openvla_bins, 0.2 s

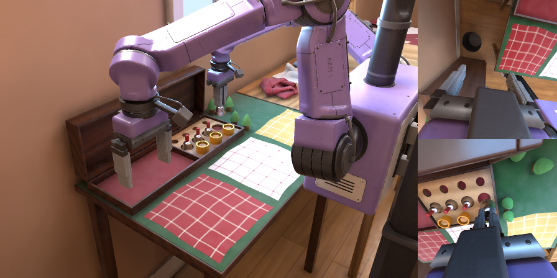R 39 -132 1358, 0 86 51, 61 -40 68, 12. L -122 55 741, -1 86 51, 61 -40 69, 94. Base. Camera 692, 0 -86 -51

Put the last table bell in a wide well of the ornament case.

127 141 134 128 128 128 24 128 128 128 128 128 128 255 128 128 128
